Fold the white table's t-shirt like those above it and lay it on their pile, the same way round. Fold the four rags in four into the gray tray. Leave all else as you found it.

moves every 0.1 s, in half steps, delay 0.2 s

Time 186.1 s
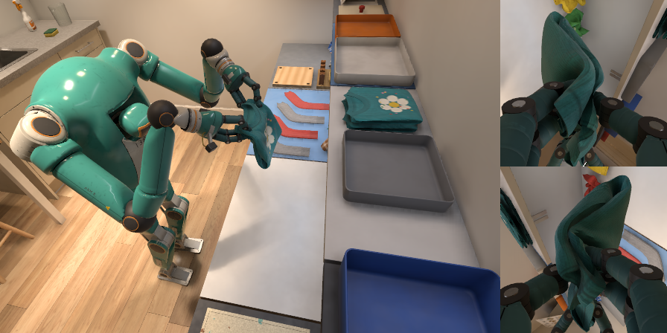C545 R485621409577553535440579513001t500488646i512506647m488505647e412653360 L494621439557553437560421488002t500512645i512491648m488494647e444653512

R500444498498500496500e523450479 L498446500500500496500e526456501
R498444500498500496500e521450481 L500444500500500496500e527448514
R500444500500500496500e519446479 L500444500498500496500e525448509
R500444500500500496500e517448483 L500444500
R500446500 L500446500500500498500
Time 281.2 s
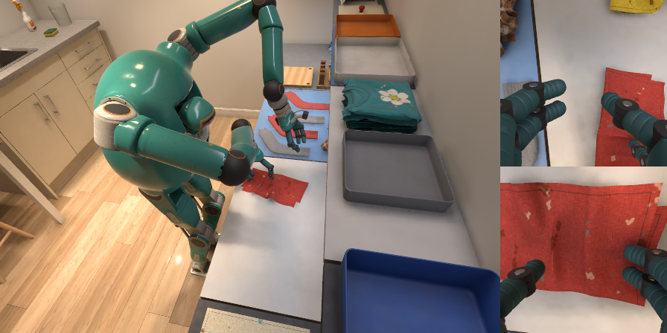C545 R494708443525596490410527536073t500454646i512545647m488545647e478629377 L532678453539591485464501407032t500525646i512476646m488476647e503574516

R525486487507500520500
R533488484509500521500
R537490482509500519500
R535494480507500516500
R529496484505500512500
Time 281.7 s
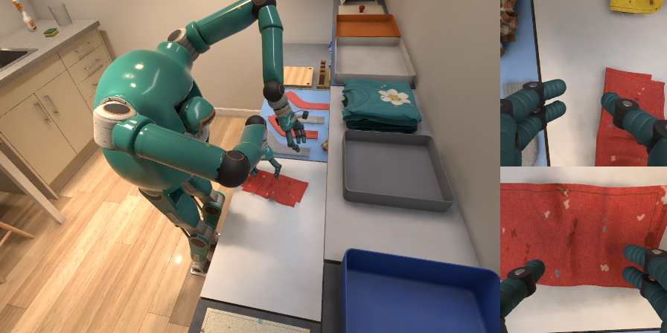C545 R500704440509600497408510537073t500454646i512545647m488545647e478625372 L533678453539591485464501407032t500525646i512476646m488476647e503574516

R521498487504500508500
R510500493502500504500
hold
hold
hold
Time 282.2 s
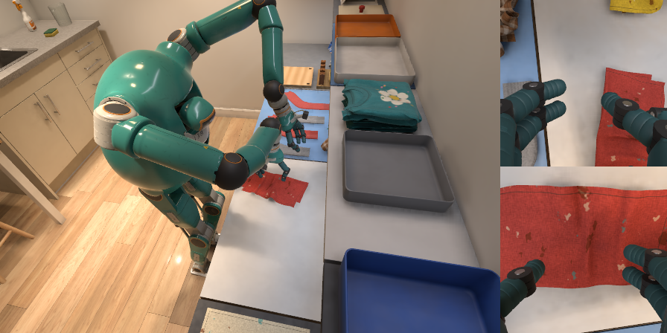C545 R505703437501600500407500537073t500454646i512545647m488545647e477625370 L533678453539591485464501407032t500525646i512476646m488476647e503574516

R500504500
R502510500500500502500
R502516502
R502518502500502502500
R502522502
R502526502
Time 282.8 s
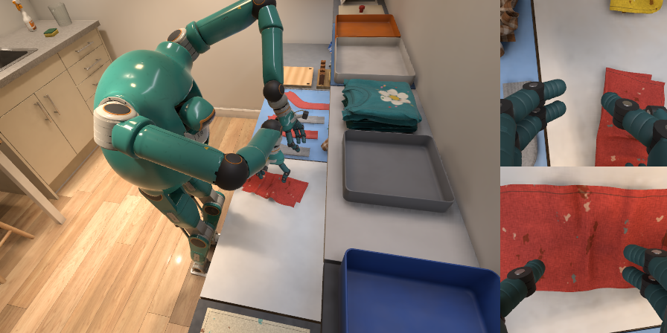C545 R506705437500600500407500537073t500454646i512545647m488545647e477626370 L533678453539591485464501407032t500525646i512476646m488476647e503574516

R502526502502500502500
R502526502
R502524502502502502500
R502522502
R502516502
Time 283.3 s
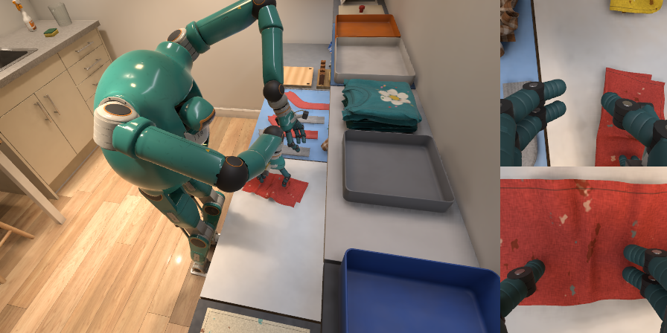C545 R506713438498600501408497538073t500454646i512545647m488545647e477631373 L532678453539591485464501407032t500525646i512476646m488476647e503574516

R502510500
R500506500
hold
R498504500500500502500t500499500
Rt500499500
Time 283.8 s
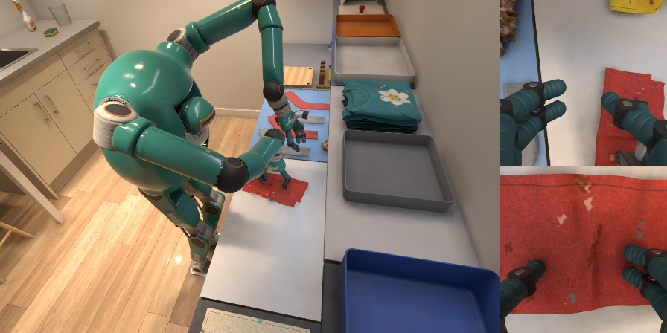C545 R506715438498600501408498539073t500455646i512545647m488545647e476632374 L532678453539591485464501407032t500525646i512476646m488476647e503574516

Rt500504500i500496500m500496500
Rt500512500i500488500m500488500
Ri500488500m500488500
Rt500512500i500488500m500488500
Rt500512500i500488500m500488500
Rt500512500i500488500m500488500
